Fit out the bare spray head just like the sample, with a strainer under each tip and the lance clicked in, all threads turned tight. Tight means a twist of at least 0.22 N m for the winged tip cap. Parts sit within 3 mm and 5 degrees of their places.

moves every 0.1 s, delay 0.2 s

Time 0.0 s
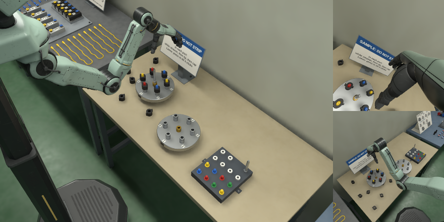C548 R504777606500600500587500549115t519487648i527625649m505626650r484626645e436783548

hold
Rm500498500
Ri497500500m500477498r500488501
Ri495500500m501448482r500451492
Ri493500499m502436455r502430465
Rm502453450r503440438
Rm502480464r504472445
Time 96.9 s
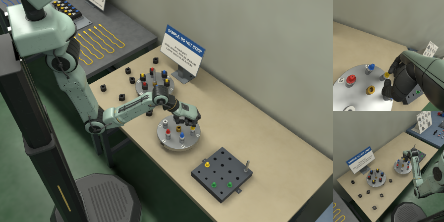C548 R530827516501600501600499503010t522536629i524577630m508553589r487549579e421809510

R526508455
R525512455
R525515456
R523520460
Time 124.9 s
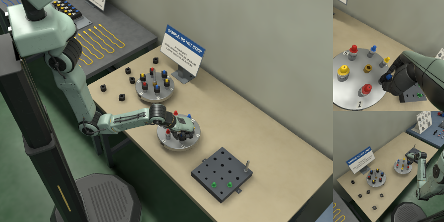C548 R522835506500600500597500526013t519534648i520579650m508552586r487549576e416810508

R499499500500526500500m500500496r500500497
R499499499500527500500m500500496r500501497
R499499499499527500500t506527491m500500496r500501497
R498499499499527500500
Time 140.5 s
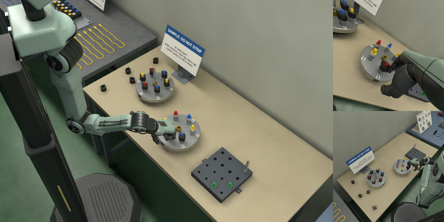C548 R499834501500600501587499549029t519524648i519592650m508552589r487549579e401810512

R489502522
R498501523
R507501522
R514501517i500501500
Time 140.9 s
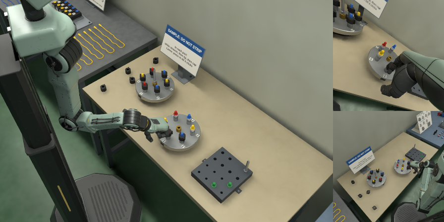C548 R492834506501600500587499549026t519523648i519586650m508552589r487549579e393809515

R519501510i500502500
R522500502i499504500
R523500493i499506500
R519499484i498507500
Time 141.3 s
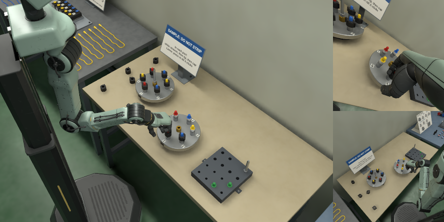C548 R496834514500600500587500550025t519523648i520583650m508552589r487549579e396810512

R513500476
R502500475i498499500
R492499479i499498500
R485499485i499497500
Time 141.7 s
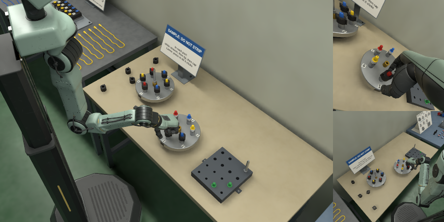C548 R504834508500600500587500550029t519523648i520592650m507552589r487549579e404810510

R481500491i500496500
R479500498i500495500
R480500507i500494500
R484501516i500495500
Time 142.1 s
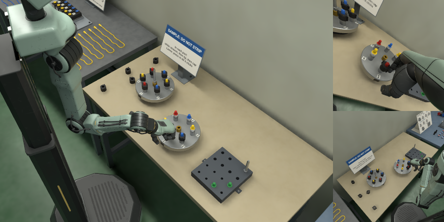C548 R498834501500600500587499549030t519523648i519593650m508552589r487549579e401810512

R489501522i500496500
R498501523
R508501521
R515501516i500500499
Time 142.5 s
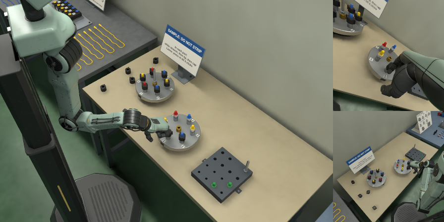C548 R491834507500600500587499549027t519523648i519587650m508552589r487549579e393809515

R520501509
R522500500i499504500
R522500492i498506501
R519499482i497507501
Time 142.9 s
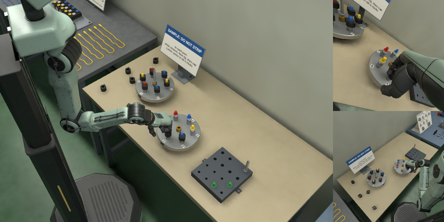C548 R497834514500600500587500550025t519523648i521583649m508552589r487549579e396810512

R512500475i498503500
R501500475
R491500479
R484499486i499497500
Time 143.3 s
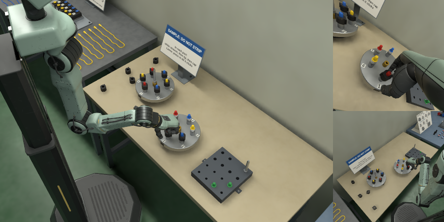C548 R504834508500600500587500550029t519523648i519591650m508552589r487549579e404810510

R480500492i500496500
R479500500i500495500
R480500508i500494499
R484501516i500495499
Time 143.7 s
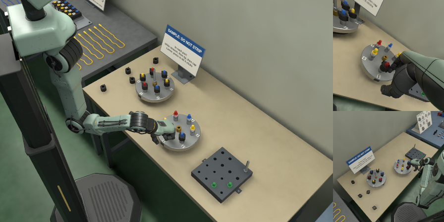C548 R498834501500600500587499549030t519523648i519593650m508552589r487549579e401810512

R491501522
R500500523i500498500
R509500520
R516500514
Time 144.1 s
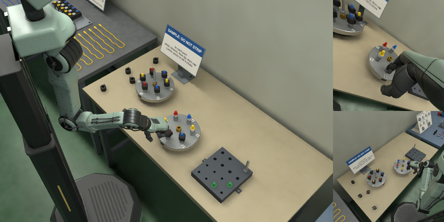C548 R491834507500600500587500549027t519523648i519587649m508552589r487549579e393809515

R521500508i500502501
R522500500500504499500i499505501
R520500493500511499500i498506501
R514500485500515500500i497505500
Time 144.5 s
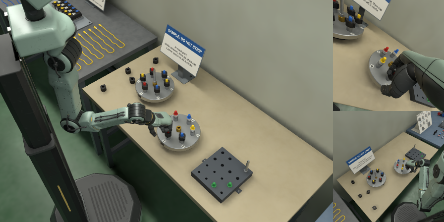C548 R497834514500600500587500550025t519523648i521583649m508552589r487549579e396810512

R507500480500516500500
R505500489500516499500
R506500506499516499500i499497500
R506499511499511499500
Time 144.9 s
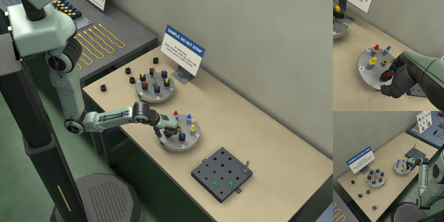C548 R503834509499600501595500533030t519523648i519592650m508552589r487549579e399810511

R503499506500505499500i500498500
R501500501
R500500499500500500500
Ri500499500
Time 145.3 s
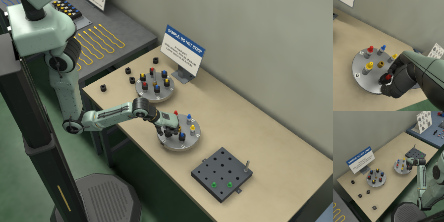C548 R505834512500600500599500517029t519523648i519590650m508552589r487549579e397810511

Rt500499501i500498500
Rt500503501i500495500
Rt500506501i501491500
R500500500t500510500i501489500
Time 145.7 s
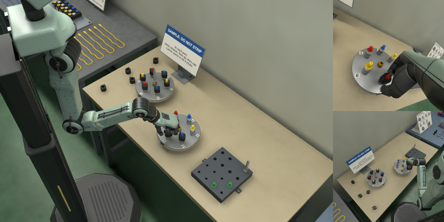C548 R505834512500600500599500517029t519523648i519590650m508552589r487549579e397810511

Rt500511500i501488500
Ri501493500
Rt500501499i500495499
Rt501512496i502485495m500500498r500500498
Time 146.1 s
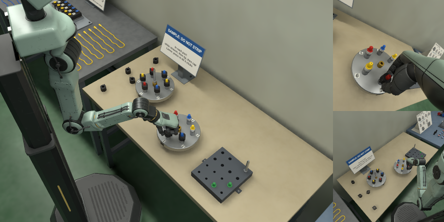C548 R506834512501600500599499517016t519531649i520581651m508552589r487549579e397810511

Rt502523492i504474491m501500496r500500496
Rt504531490i506468488
Rm500500496r500500496
R499499500500507500500t504530490m500500496r500500497
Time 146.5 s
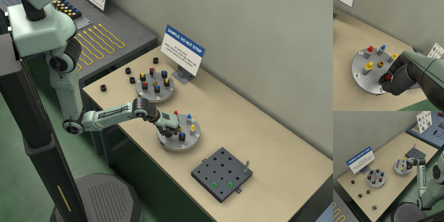C548 R506834512501600500599499517014t519533648i520578650m508552586r487549577e397810511

R499500501500518501500m500500496r500500497
R499500501500524501500i501469488m500500496r500501497
R499500501500526500500
R499500500500526500500t508529490m500500496r500501497
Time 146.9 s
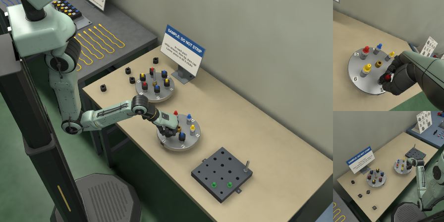C548 R506834511500600500600500499013t517534648i525578651m508552582r487549573e396810510

R499499499500526501500
R499499499500527501500t511530490m500501497r500501497
R499499499499527501500
R499499499499527501500
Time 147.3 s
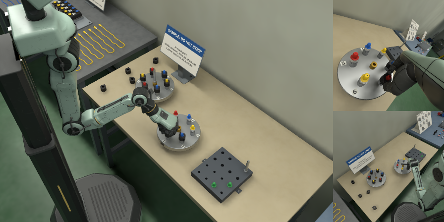C548 R506834512501600501592500461013t515533648i520578650m508553577r487550569e396810509

R499500499500527500500
R499499499500522500500
R498499499500515501500t514531490i505471489r500501499
R499500499500500500500
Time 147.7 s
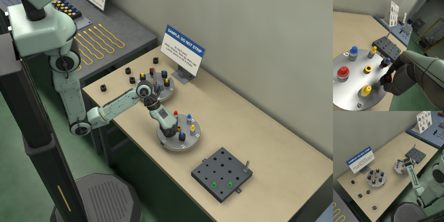C548 R506834512501600500570499429013t512533648i520577650m508553576r487551568e403810509

Rt517531490
hold
R500500500
hold
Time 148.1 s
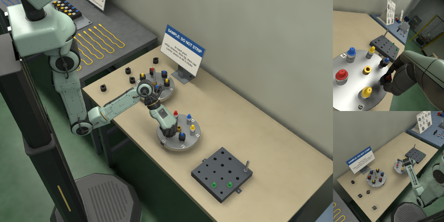C548 R506834512502600500569499427014t514533648i521577650m508553576r487552567e404810509

Rt515530490i504473490
Rt508515497i502487496
Rt500499500i501500500
Ri500501500
hold
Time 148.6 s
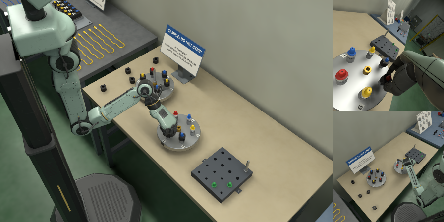C548 R506834512501600500569499428014t514532648i521577650m508553576r487552567e404810509

Rt501500500i499500500
Rt501499500i499501500
Rt503495500i499505500m500500501r500499501
Rt505493500i498509499m500499506r500498506
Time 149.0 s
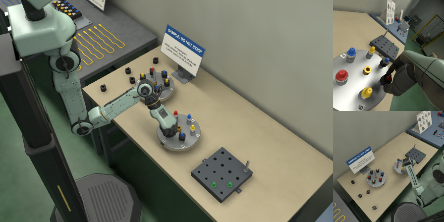C548 R506834512501600500568499427017t512530648i521579650m508553576r487552567e405810509

Rt506495500i498510499m500500507r500497509
Rt504499500i498508499m500500507r500498509
Ri500501500m500500507r500499506
Ri500498500m500499506r500500504
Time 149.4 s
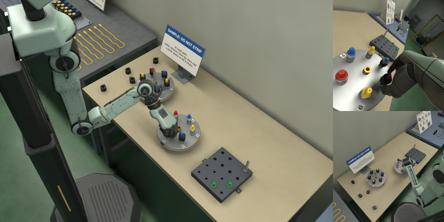C548 R506834512501600500568499427027t518524648i519588649m508553582r487549574e405810509

hold
Ri500498500
hold
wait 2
Rt500499500i500501500
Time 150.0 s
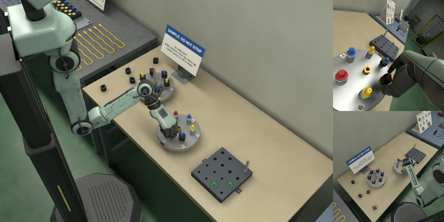C548 R506834512501600500568499427025t519525648i519587649m508552589r487549579e405810509

R500496500m500501501
R500490500
R501481503500499500500t501499500
R504473508500498500500
R509470519500497500500
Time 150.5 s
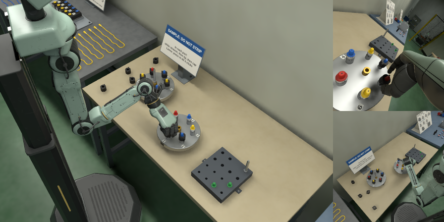C548 R506831512501600500568499427027t519524648i519589650m508553590r487549579e405810509

R515472532500495500500
R519476543500493501500
R520481547500492501500
R519485549500492501500
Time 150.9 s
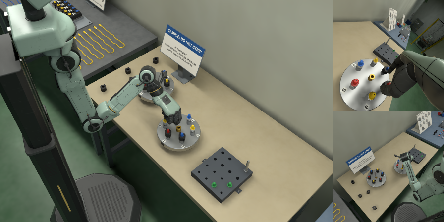C548 R511819522502600500573499431028t520524648i519589650m508553590r487549579e416810513

R517487550501492500500
R515488550501491500500
R513490551501490500500
R509492552501490500500
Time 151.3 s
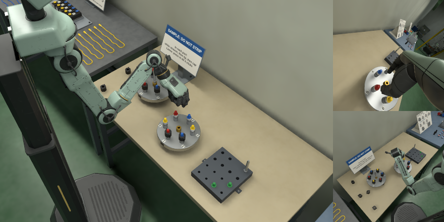C548 R519812544501600500581499441028t520524648i519589650m508553590r487549579e430806523

R506493553501490500500
R501494554501490500500
R495496554501489500500
R489498552501489500500
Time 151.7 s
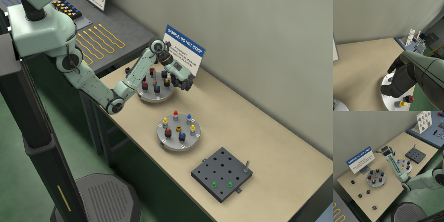C548 R524808568501600500589499454028t520524648i519589650m508553590r487549579e439802534

R483500550501489500500
R477502548501489500500
R471504544501489500500
R466506540501490500500
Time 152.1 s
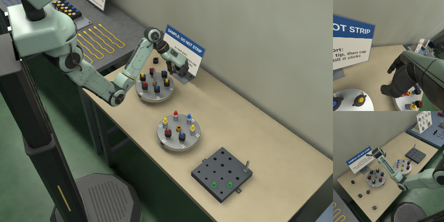C548 R519808591500600500595500469028t520524648i519589650m508553590r487549579e440799543

R461508537501490500500
R458510532501489500500
R456513528500489501500
R455515525500490501500
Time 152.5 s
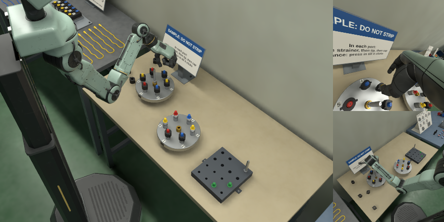C548 R503811609501600500599499485028t520524648i519589650m508553590r487549579e433799548

R455516523501491501500
R454519520501491501500
R454522519500491501500
R456527516500491501500
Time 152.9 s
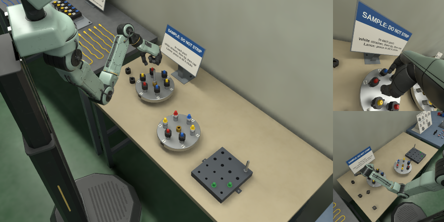C548 R483817621500600500600500500028t520524648i519589650m508553590r487549579e424801548

R458530514501491500500
R464536512501492500500
R471541509500493501500
R480540506500495501500
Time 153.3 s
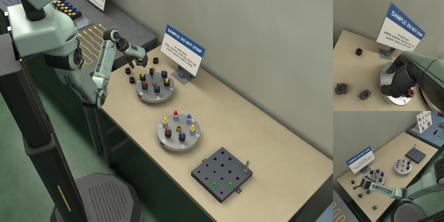C548 R464830628501600500599499513028t520524648i519589650m508553590r487549579e415804543

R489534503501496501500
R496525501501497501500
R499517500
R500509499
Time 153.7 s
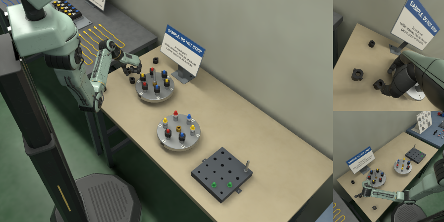C548 R456846631500600499598500521028t520524648i519589650m508553590r487549579e412806538

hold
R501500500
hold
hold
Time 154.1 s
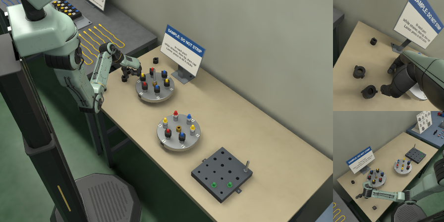C548 R456850631500600500598500521028t520524648i519589650m508553590r487549579e412806537

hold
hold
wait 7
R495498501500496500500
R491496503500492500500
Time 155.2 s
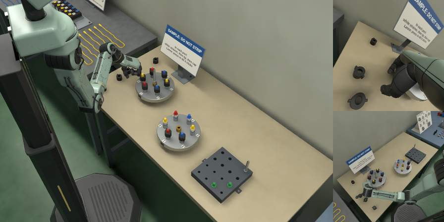C548 R457850631500600500598500521028t520524648i519589650m508553590r487549579e412806537

R487495503500488500500
R485495504500484500500
R485496504500483500500
R486496504500483500500
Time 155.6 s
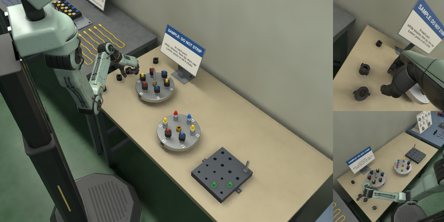C548 R452848632500600500594500535028t520524648i519589650m508553590r487549579e411807535

R487496503500483500500
R487496503501483500500
R487497503501483501500
R487497504500483501500
